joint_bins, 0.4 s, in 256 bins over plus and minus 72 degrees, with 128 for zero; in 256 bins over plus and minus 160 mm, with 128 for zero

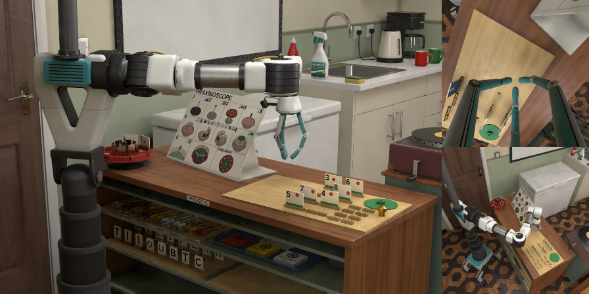R joints 69 93 -71 113 90 -86 48, 412 -562 938, 0 1 -100, 88 -47 0, 17, tips 0 -15 199, 13 8 199, -13 8 199. Torso joints 364. Base. Camera -1827 -902 1543, 94 24 -25, 24 -97 0

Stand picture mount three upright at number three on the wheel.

125 125 130 98 129 129 98 26 128 128 128 128 128 128 128 128 128 128 128 128 128
